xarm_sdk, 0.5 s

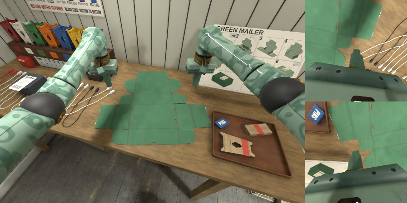R 611 -202 141, 0 0 -100, -2 100 0, 0. L 609 207 137, -1 0 -100, -1 100 0, 0. Base. Head 0 49. Camera 128 0 561, 66 0 -75, 0 -100 0
right.set_servo_cartesian([610.7, -202.3, 141.2, 179.9, 0.0, -179.1])
right.set_gripper_position(0)
left.set_servo_cartesian([609.0, 206.9, 137.4, 179.8, -0.6, -179.2])
left.set_gripper_position(0)
base.move(0.0, 0.0, 0.0)
head.move(-0.1, 48.8)

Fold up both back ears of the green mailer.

right.set_servo_cartesian([610.6, -202.9, 95.2, 179.9, 0.0, -179.2])
left.set_servo_cartesian([608.8, 207.4, 91.7, 179.8, -0.7, -179.2])
left.set_gripper_position(2)
base.move(0.0, -0.1, 0.0)
